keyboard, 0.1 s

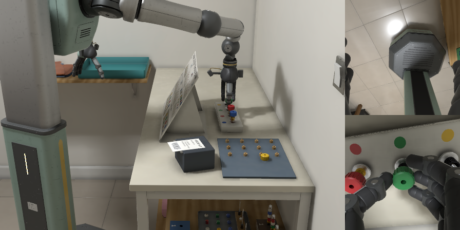R 241 638 1787, 0 100 -1, 7 1 100, 24, tips 0 -21 145, 23 13 145, 0 21 146, -23 14 146. L -408 584 2006, 0 100 0, 90 0 -44, 126, tips 0 76 145, 23 -74 147, 0 -74 147, -23 -74 147. Base. Camera 721, 0 37 93, 100 1 0

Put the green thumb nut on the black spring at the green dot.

R> e12 x15 thumb 0 1 0
